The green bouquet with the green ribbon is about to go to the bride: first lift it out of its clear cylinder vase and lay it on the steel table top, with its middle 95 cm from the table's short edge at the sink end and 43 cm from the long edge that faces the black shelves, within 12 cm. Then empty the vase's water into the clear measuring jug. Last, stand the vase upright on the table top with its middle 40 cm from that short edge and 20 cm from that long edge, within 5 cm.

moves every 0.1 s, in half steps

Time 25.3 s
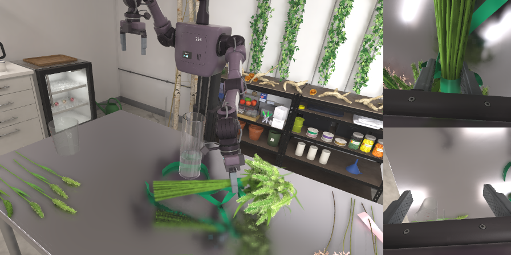C527 R439560541500600500585500447110e439490620 L551647417521592466508534594035e558588526

hold
L501500508
L501504508
L501508508
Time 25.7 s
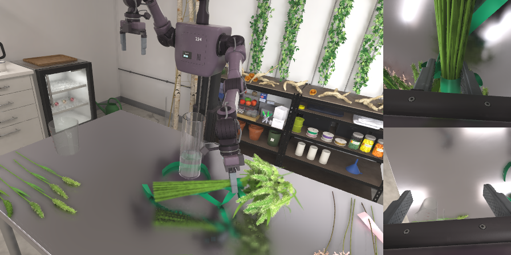C527 R439560542500600500585500447110e439490620 L551648417521591465508534594035e558588526

L503510508
L503512506
L503510508
L501496508500500500500
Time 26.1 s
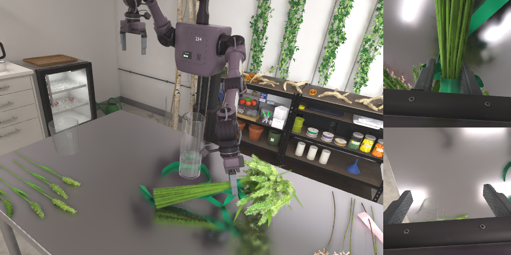C527 R439560542500600500585500447110e439490620 L551649417521591465508534594035e558587525

L501496508
hold
hold
hold
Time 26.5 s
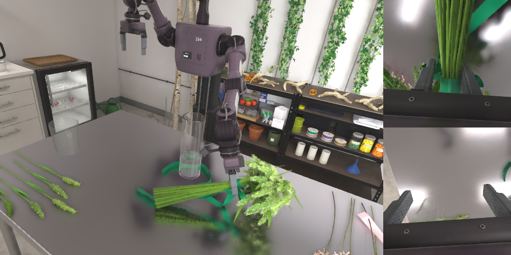C527 R439560541500600500585500447110e439490620 L551649417521591465508534594035e558588526

hold
L501498508502500502535
hold
hold
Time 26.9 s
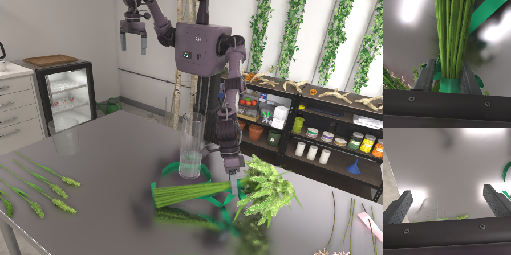C527 R439560541500600500585500447110e439490620 L551649417521592466508533594035e558587525

L501498508500498500500
hold
hold
hold
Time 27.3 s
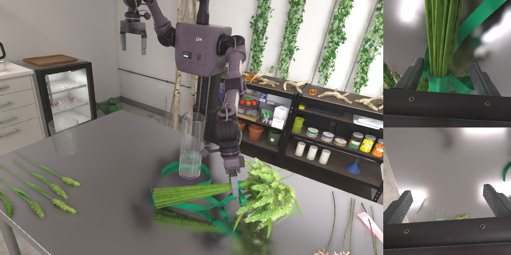C527 R440560541500600500585500447110e439490620 L551649418521592466507533594070e558587525

hold
hold
hold
hold
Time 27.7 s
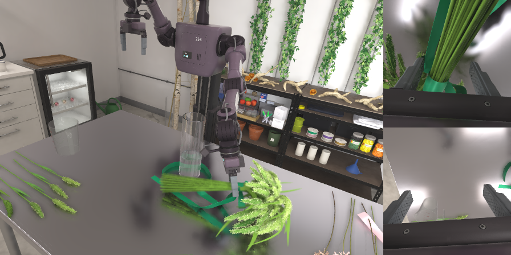C527 R439560541500600500585500447110e439490620 L551649418521592466507533594070e558587525

hold
L501494510
hold
hold
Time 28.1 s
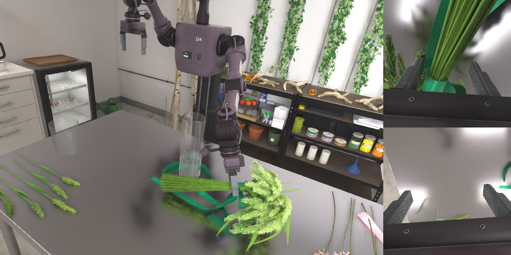C527 R439560541500600500585500447110e439490620 L551649418521592466507533594070e558589526

hold
L498482512496506499540
L497468520492514497500
L500468528488522496500
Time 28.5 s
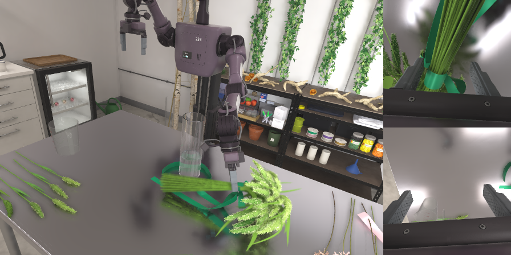C527 R439560541500600500585500447110e439490620 L551645420519590461515537592070e561594529

L500472530484528496500
L504478531482530496500
L504482531482530496500
L504488533482532496500
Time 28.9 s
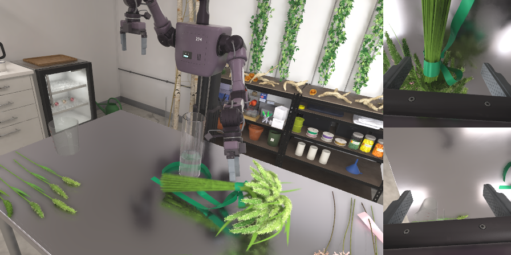C527 R440560542500600500585500447110e439490620 L552641426513584448533546582109e570608541

L502490533481532493500
L502490533481530493500
L501490534481530493500
L501492536479530493500e533524553
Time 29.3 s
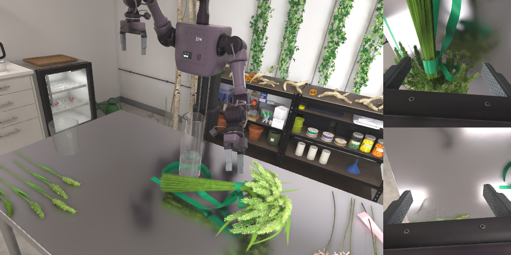C527 R439560541500600500585500447110e439490620 L552639433501574433556556562110e576616554

L499494536479530493500
L499494536479530491500
L497494540479528491500
L494494542477528491500
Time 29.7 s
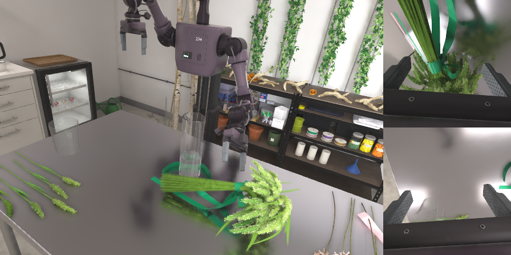C527 R440560541500600500585500447110e439490620 L552638441489562422571560538110e584620567

L492494541477528489500
L492496543477526489500
L490496545475524489500
L488496545474524486500
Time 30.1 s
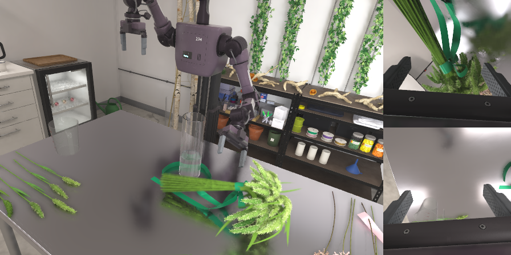C527 R439560541500600500585500447110e439490620 L550638449479551416580558515110e594620580

L484496546474524486500
L482496548474522486500
L480496548474520486500
L475496549472520486500e523486537
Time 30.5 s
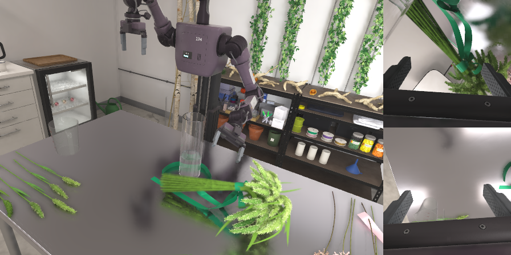C527 R439560541500600500585500447110e440490620 L547637459469536412586550490110e601617591

L471496549472518486500e520486533
L470496546472518484500e512490530
L466496546470518484500e509494525
L462496545470518486500
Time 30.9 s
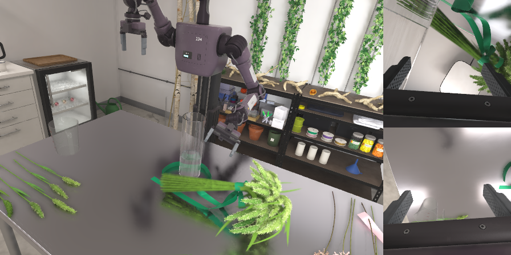C527 R439560541500600500585500447110e440490620 L540636469459521411588535468110e605615598

L460498543472516486500
L458498541472516484500
L457498539472518484500
L457498533474518484500
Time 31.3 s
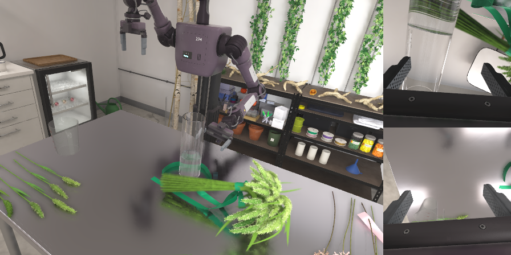C527 R439560541500600500585500447110e440490620 L530636479448505415585513449110e606614600

L460500527478516485500
L467500520483514488500
L478500515489510492500
L489498509494506497500
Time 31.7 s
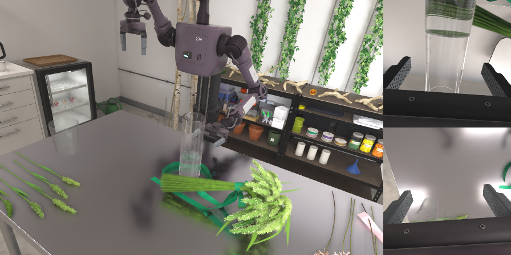C527 R439560541500600500585500447110e440490620 L524637482441500420580500441110e607613598

hold
hold
hold
hold
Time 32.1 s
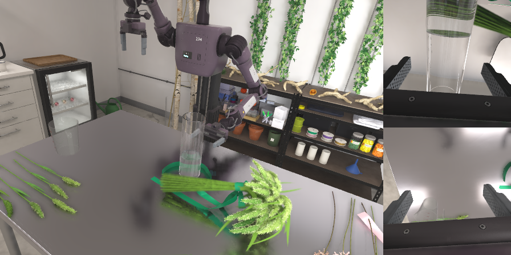C527 R439560541500600500585500447110e440490620 L524637482440500420580500440110e608613598

hold
L498500500
hold
hold
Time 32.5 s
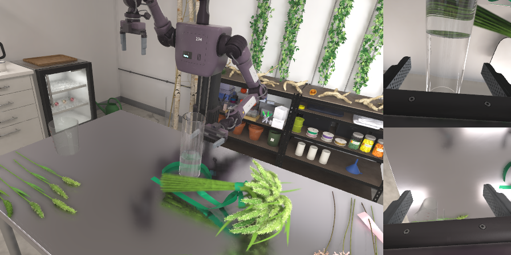C527 R439560541500600500585500447110e440490620 L523637482440500420580500440110e607613597

L500498502
hold
hold
R499502504
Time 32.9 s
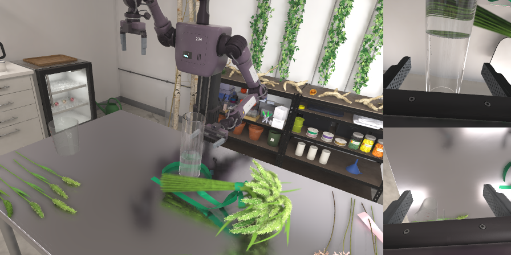C527 R439560541500600500585500447110e440490620 L524637482440500420580500440110e607613597

R499506504e501508496 Le503506496
R499512504e503516496 L499496504e504512497
R499518504e503522496 Le504518497
R499524504e503526496 L500496502e504522497
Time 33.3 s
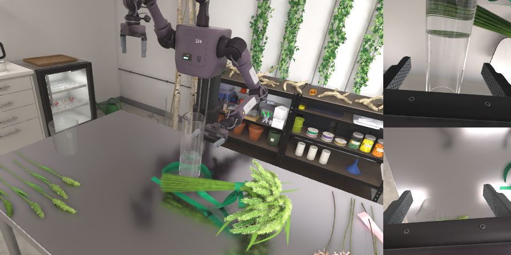C527 R440564541500600500585500447110e440493620 L524637482440500420580500440110e609615597

R499528504e503530496 Le506526497
R499532504e503536496 Le506528497
R499534504e501538496 Le508532497
R499538504e501542496 Le508534497
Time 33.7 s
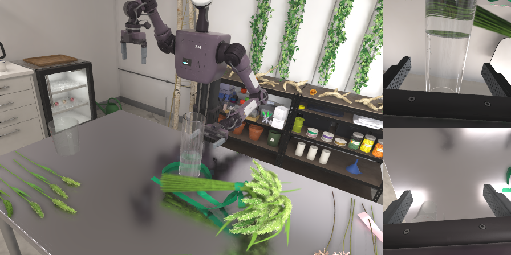C527 R440571541500600500585500447110e440500620 L524637482440500420580500440110e610621597

R497540504e503542496 Le509536495
R497540504e503542496 Le509536495
R499540504e501542496 Le507536495
R501540504e501542496 Le507536493
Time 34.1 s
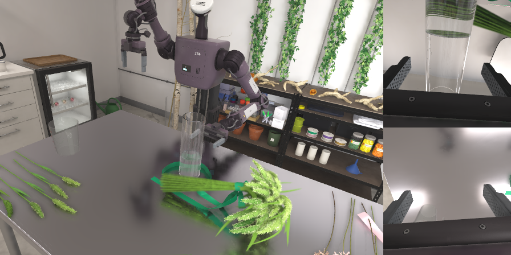C527 R439581541500600500585500447110e440509620 L524637482440500420580500440110e612629597

R499538504e503542496 Le507534493
R499534504e503538496 Le505532493
R499530504e503534496 Le505528493
R499526504e501528496 Le503524492
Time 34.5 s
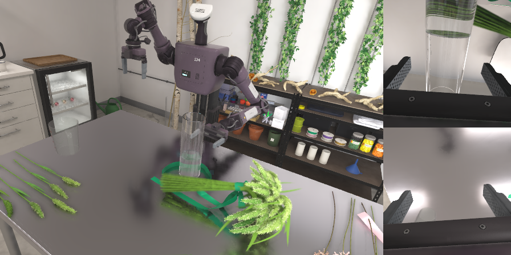C527 R440588541500600500585500447110e440517620 L524637482440500420580500440110e614635596

R499520504e501524496 Le501520492
R499516504e501518496 L499500504
R499510504e503512496
R499504504
